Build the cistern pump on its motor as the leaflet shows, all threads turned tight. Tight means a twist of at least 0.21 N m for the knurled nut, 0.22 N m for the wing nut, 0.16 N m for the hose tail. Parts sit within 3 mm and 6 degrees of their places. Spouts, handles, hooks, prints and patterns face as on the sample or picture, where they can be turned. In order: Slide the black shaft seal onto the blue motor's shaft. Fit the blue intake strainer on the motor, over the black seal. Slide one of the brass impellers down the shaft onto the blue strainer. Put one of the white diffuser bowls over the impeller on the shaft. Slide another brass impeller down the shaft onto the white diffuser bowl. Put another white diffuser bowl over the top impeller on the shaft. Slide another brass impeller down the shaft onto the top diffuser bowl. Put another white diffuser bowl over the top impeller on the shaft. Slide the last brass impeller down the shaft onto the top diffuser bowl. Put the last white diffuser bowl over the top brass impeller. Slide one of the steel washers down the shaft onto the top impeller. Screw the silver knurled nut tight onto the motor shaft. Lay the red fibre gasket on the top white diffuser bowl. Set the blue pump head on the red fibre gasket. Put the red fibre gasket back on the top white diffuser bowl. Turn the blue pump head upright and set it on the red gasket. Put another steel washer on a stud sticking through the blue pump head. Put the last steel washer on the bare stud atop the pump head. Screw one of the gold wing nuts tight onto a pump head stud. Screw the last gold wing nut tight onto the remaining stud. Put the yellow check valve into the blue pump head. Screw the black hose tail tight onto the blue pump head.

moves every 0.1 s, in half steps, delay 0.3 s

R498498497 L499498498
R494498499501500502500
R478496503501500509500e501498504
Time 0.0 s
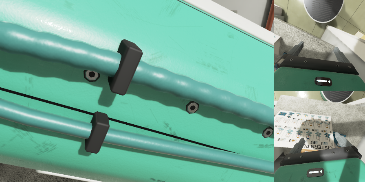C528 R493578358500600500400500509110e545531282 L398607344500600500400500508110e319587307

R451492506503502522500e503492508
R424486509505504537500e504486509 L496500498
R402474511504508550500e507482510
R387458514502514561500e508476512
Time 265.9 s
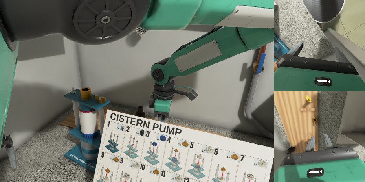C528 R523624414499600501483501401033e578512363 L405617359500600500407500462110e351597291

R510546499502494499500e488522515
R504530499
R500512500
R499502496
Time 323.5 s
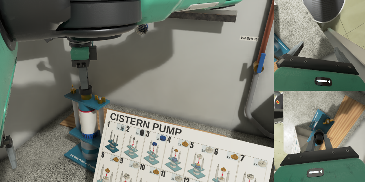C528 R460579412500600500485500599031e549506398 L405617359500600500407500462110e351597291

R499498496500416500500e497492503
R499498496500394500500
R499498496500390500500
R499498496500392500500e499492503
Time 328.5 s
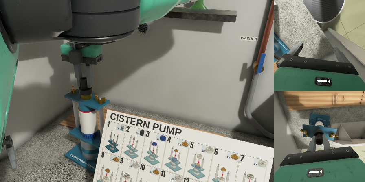C528 R460579412500600500593500464024e548500399 L405617359500600500407500462110e351597291

R497498497500610500500
R497498497500608500500e497502503
R497498497500608500500
R495498498500610500500
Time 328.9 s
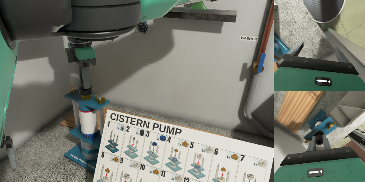C528 R460579412500600500539500408024e549501398 L405617359500600500407500462110e351596291

R495498498500610500500
R495500498500608500500e499500503
R497500499500608500500
R497500499500608500500
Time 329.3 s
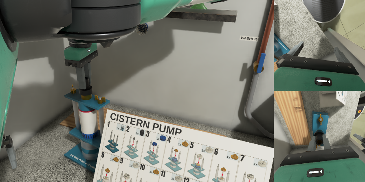C528 R460580412500600500452500412024e549503398 L405617359500600500407500462110e351597291

R497500499500610500500
R497500499500610500500e494506502
R497500499500610500500
R497500499500610500500
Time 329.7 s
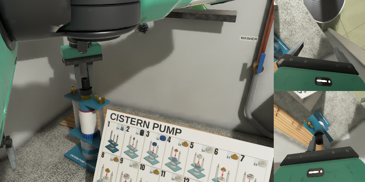C528 R460580412500600500407500463024e549503398 L404617359500600500407500462110e351597291

R497500499500610500500e496506501
R497500499500610500500
R497500499500610500500
R497500497500608500500e496508501
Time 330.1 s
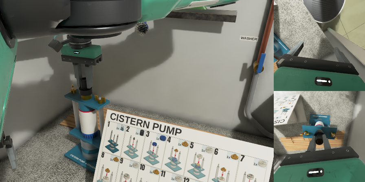C528 R460580412500600500413500550024e549505398 L405617359500600500407500462110e351596291

R497498497500588500500
R499498498500566500500
R499498498500538500500
hold
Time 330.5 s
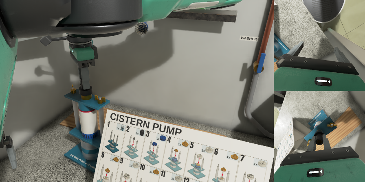C528 R459580412499600500462500593024e549506398 L405617359500600500407500462110e351596291

R499498498499506498500
hold
hold
R499498498500502500536
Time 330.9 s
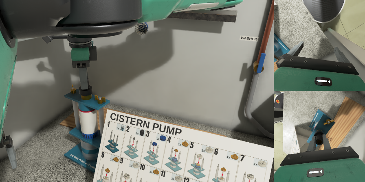C528 R459580412499600500483500599024e550506398 L405617359500600500407500462110e351596291

hold
hold
hold
hold
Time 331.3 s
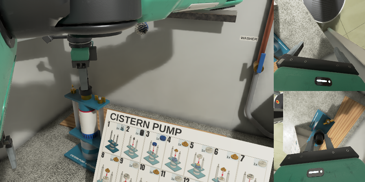C528 R460580412499600500484499599047e550506398 L405617359500600500407500462110e351596291

R499488496
R499474496
R499452496e500480500
R499432498e502472499
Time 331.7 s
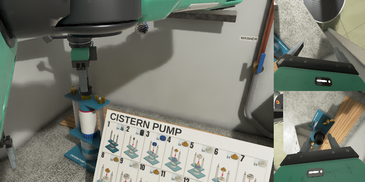C528 R460579412500600500485500599060e550506398 L405617359500600500407500462110e351596291

R499422498e504472499
R499424496e501474497
R497442497
R497464497
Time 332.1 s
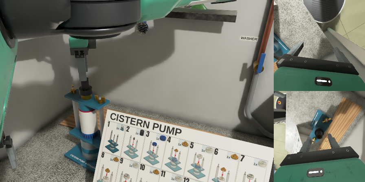C528 R460569412500600500485500599060e550502397 L405617359500600500407500462110e351596291

R499484496
R499494498
hold
hold
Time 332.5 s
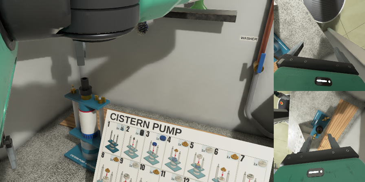C528 R460558412500600500485500599060e551498397 L404617359500600500407500462110e351597291

hold
hold
hold
R499498496
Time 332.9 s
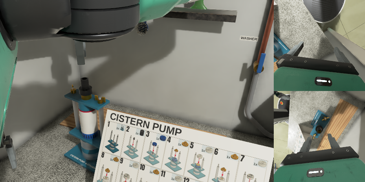C528 R460558412500600500485500599060e551498397 L405617359500600500407500462110e351597291

hold
hold
hold
hold
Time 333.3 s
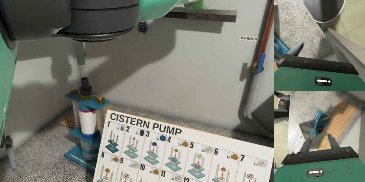C528 R460558412500600500485500599060e551498397 L405617359500600500407500462110e351597291

hold
hold
hold
hold
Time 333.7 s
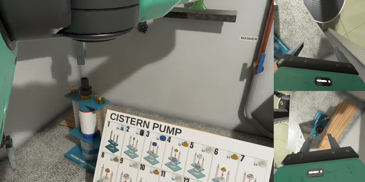C528 R460558412500600500485500599060e551498397 L405617359500600500407500462110e351597291

done
